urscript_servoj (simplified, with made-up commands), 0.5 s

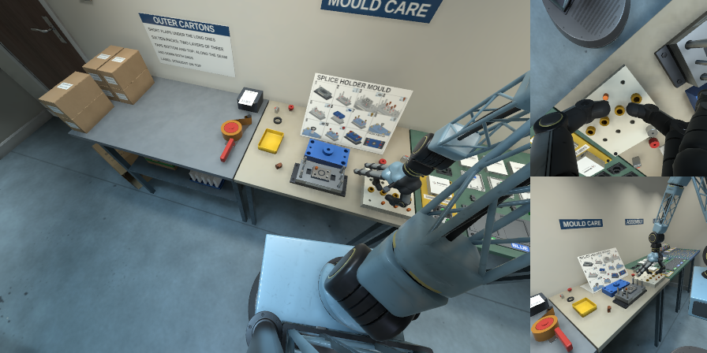R joints 39 19 10 139 -4 21 -64, 429 -197 63, 3 2 -100, 79 62 4, 24, tips 0 -25 158, 30 125 157, 0 22 160, -30 125 157. Torso joints 504. Base. Camera 7 213 788, 51 7 -86, 14 -99 0
servoj([0.6755, 0.3341, 0.1780, 2.4296, -0.0612, 0.3677, -1.1173])
rq_move(215)
set_thumb([0.000, -0.025, 0.158])
set_index([0.030, 0.125, 0.157])
set_middle([0.000, 0.022, 0.160])
set_ring([-0.030, 0.125, 0.157])
set_torso([0.504])
set_base([0.000, 0.000, 0.0000])

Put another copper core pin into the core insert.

servoj([0.7227, 0.4189, 0.1567, 2.4266, -0.1089, 0.2871, -1.1871])
set_thumb([0.000, -0.024, 0.158])
set_index([0.030, 0.125, 0.156])
set_ring([-0.030, 0.124, 0.157])
